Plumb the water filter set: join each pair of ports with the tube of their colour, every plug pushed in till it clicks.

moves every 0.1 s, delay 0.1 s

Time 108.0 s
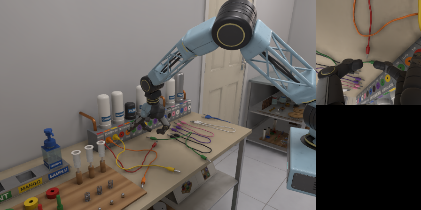C519 R494629531502598521405495532025t500474658i530622659m500523660r470623659e556498443

R499509501i500502498
R499518502500499500500
R499529502
R500535501
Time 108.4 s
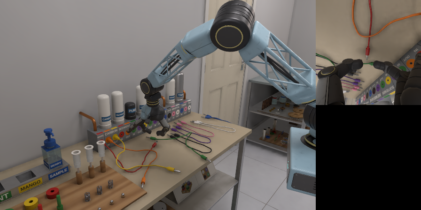C519 R494633532502598521405495531025t500474658i530625656m500523660r470622659e554500444

R500536500
R500530500t500502500m500498501r500503498
R500520500t500505500m500496501
R500510500t500505500m500495500
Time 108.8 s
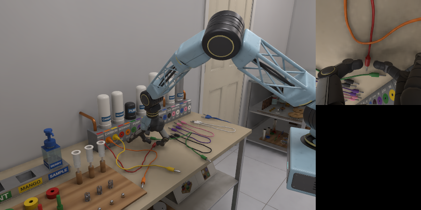C519 R494647532502598521405495531025t500474658i530625656m500523660r470623659e549507447

Rt500504500m500495500
Rt500503500m500495500
R500502500t500503500m500495500
Rt500503500m500495499
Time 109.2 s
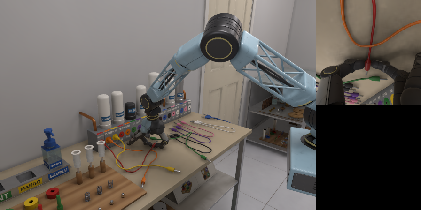C519 R494649532502598521405495531014t500479658i530625656m500517660r470625657e548509448

Rt500503498i500498502m500492496r500499501
Rt500511493i500494505m500479486r500494505
Rt500519488i500493506m500468476r500493506
Rt500521487i500492506m500467474r500492506
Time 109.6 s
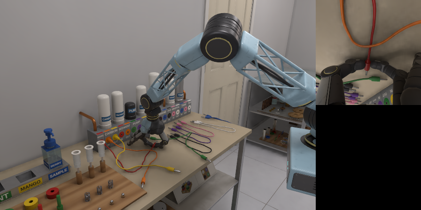C519 R494649532502598521405495531009t500481657i530623659m500513659r470623658e548509448

Rt500522487i500492506m500466475r500492506
Ri500492506r500492506
Rt500522486i500492506r500492505
Rm500466474r500492505
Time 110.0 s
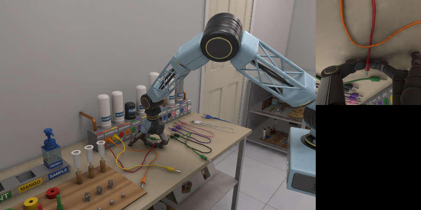C519 R493649532501598521405494531007t500482657i530618662m500512659r470613666e548508448

R501497500i500492506r500492505
R502481499r500492505e505494491
R503463498i500492505r500492504
R504445495501499499500i500492505r500493503
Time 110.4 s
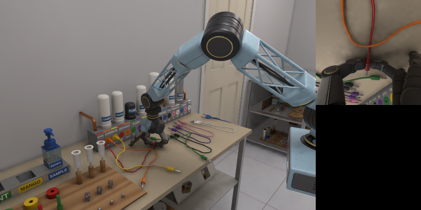C519 R494647532501598521405494531007t500482657i530612667m500512659r470603672e550507447

R505441494501497499500i500492505r500495502
R497453491500487500500i500492505r500497502
R488473492500477502500i500493504r500498501
R482494497499474505500e515482519
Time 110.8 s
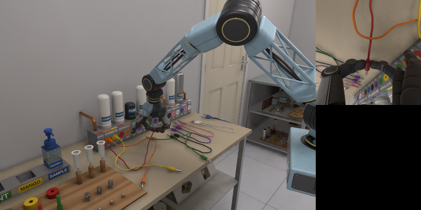C519 R494625529499598522403494523007t500482657i530603673m500512659r470596676e560494443

R480507501499476508500
R480514503498477509500
R482510502497478510500i500498501e511491542
R485503500495479510500e513491539
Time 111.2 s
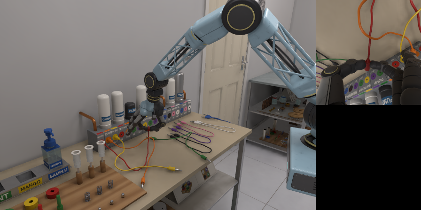C519 R486626528483597518402485487007t500482657i530599675m500512659r470595676e565488454

R487500499494480511500e512493538
R487499500494481511500e511496537
R487500500493481511500e508500537
R486500499491481512500e504505537
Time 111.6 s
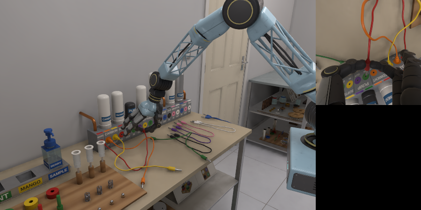C519 R480626528466594504413470460007t500482657i530597676m500512659r470595676e569486469

R486501500490482512500e499510535
R486502501489483512500e495515533
R483506501488484514500e493522539
R479519506487487515500e490532550
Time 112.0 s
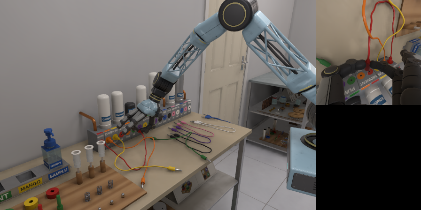C519 R473626527453586482432452444007t500482657i530597676m500512659r470595676e569489482

R477528511487492516500e488541555
R479528512490496513500
R485521510494499509500
R492511505498501505500
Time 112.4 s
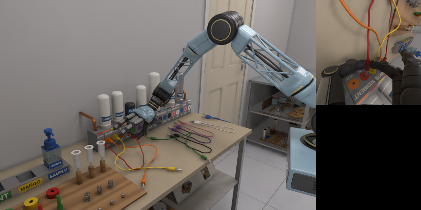C519 R464635530442572462452432445007t500482657i530597676m500512659r470595676e564504501

R498505502
Rt500519488i500498501m500470479r500498501
Rt500516490i500495502m500474484r500492503
R499500501t500513493i500494502m500479488r500491503
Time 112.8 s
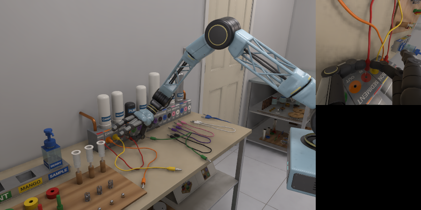C519 R462638531438569461454429447007t500482657i530597676m500512659r470594676e564507505

R497499503499501500500t500510494i500496501m500484491r500496502
R496499505498501500500r500502499
R495500505i500501499m500483490r500505498
R496501503
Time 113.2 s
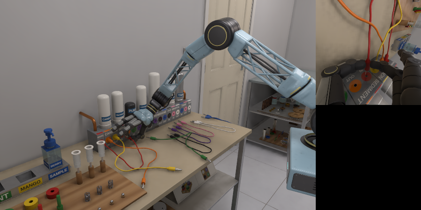C519 R461638532438568461454428448008t500482657i530591678m500513660r470588679e563508506

R496501502i500502499r500504499
R496500503
R495500505
R494500507
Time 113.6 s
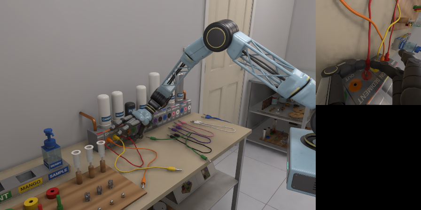C519 R459638534438568460454428449008t500482657i530593677m500513660r470594677e563510506

R494500507
R494500506
R495500506t500513493i500502500m500479487r500501499
R496500505t500515491m500476484
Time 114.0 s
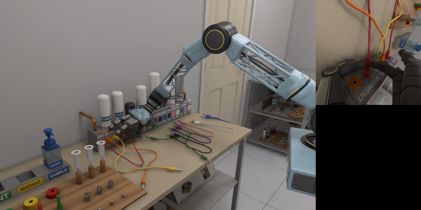C519 R457638536438568460454428449008t500482657i530593677m500513660r470594677e562512507

R498500503t500517489m500473481
R498499503t500519488m500470478
R497500504t500521486m500467475
R496499505t500522485m500466473
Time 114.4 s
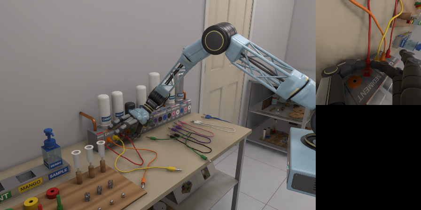C519 R456638536438568460454428449007t500482657i530595677m500513660r470595676e561513507

R494499507m500466474
R493499508
R491499510
R492500509t500522486m500466473
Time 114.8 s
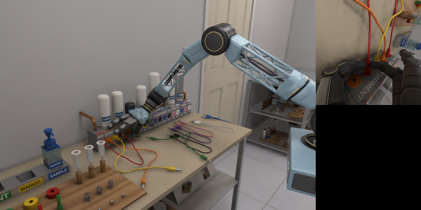C519 R455638537438568461454428449007t500482657i530595677m500512659r470595676e561513508

R494500508
hold
R497499505
R498499503
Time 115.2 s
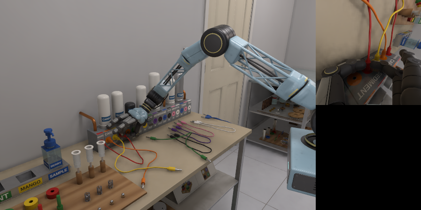C519 R454638539438568460454428449007t500483657i530595677m500513659r470595676e560515509

R499500503
hold
hold
R500500501
R502500500t500517490m500472481
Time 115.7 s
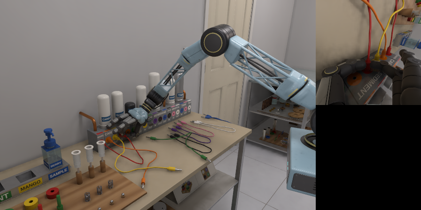C519 R454638539438568461454428449007t500483657i530595677m500513659r470595676e561514508

Rt500506497m500489495
R501500501t500499500m500499500
Rm500500499
Rt500499499m500500499
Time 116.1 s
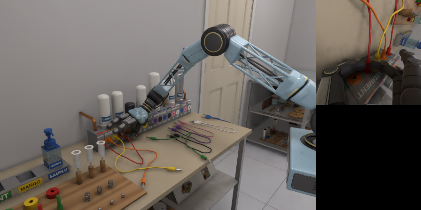C519 R454638539438568461454428449009t500482657i530595677m500514661r470595676e561514508

hold
R500498499t500497499m500501499
R503487499500500499500t500493500i500510495m500507499r500510495e502491492
R507474498501500499500t500492501i500517491m500510500r500517491e506480487
R516459495505500496500t500495501i500521487m500507500r500517490
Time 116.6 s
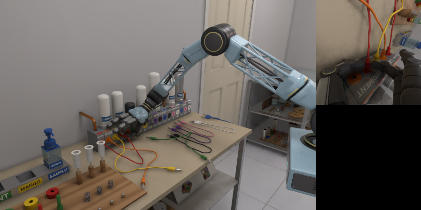C519 R455636539438568461453428449016t500478657i530597676m500517660r470597675e561513507

R524454491509498493500t500499501i500517488r500516489
R526472483514494488500i500510492m500499500r500513490
R523497477518490485500i500508493m500499500r500510493
R518511470519483485500r500506495
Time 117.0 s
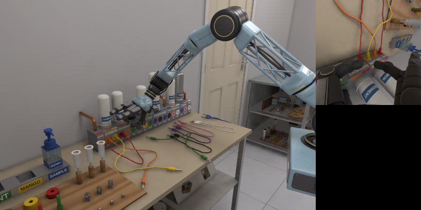C519 R464621535446578468449439439027t500474658i530619662m500524660r470618662e567497495

R515511463516472490500i500505496e489498464
R512509458513462494500i500505496
R510508455510456496500i500503497
R509504454508455498500
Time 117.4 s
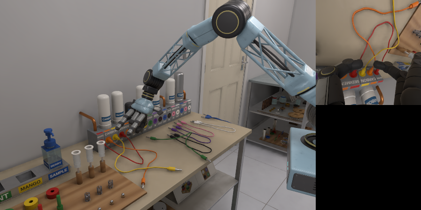C519 R471626520468591472471463412025t500474658i530624658m500523660r470624657e564494481

R509502454507455499500i500502498e495500484
R509502453507455501500e496498481
R509502453507455502500e500495485
R509502457506458503500e505494496
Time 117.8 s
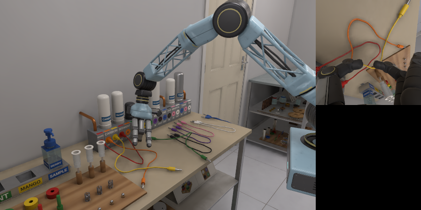C519 R475627501488595469532474409026t500474658i530622659m500523660r470624657e563493474

R507501467504467503500
R505501475502475502500
R505501477502478502500e505497509
R505502477502478502500e510496525
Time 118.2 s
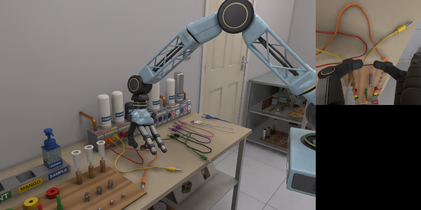C519 R479628486499596473574483435026t500474658i530623659m500523660r470624657e565491472

R505502478501478503500e511499535
R504502476501478503500e510502536
R505503475501478504500e508505534
R506508472501477504500e505510533
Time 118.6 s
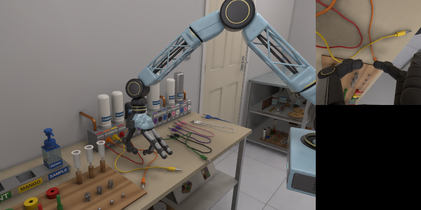C519 R481629476503597476592487462026t500474658i530623659m500523660r470624657e569490484

R508519466500476504500e498518533
R506525465500478504500e493521527
R505522471499484503500e491518517
R504514482499491501500e493512509
